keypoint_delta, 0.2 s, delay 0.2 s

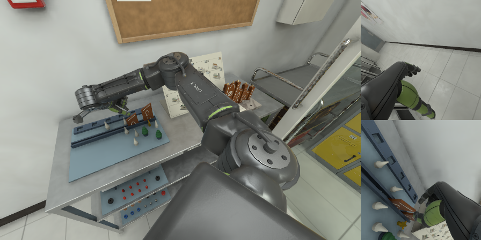R -258 439 489, 49 84 24, -46 1 89, 12, tips 15 28 124, 15 66 125, 7 44 74, -10 41 65, -21 39 60. L -491 310 -310, -1 100 0, 99 1 -10, 96, tips 15 12 123, 21 -106 124, 4 -106 125, -13 -107 122, -28 -104 102. Base. Head -52 46. Camera 565, 0 72 70, 100 0 0

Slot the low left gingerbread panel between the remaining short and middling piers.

R498510499501502497497501505t500500500i500500500m500500500r500500500l500500500 L500500500 B500500500
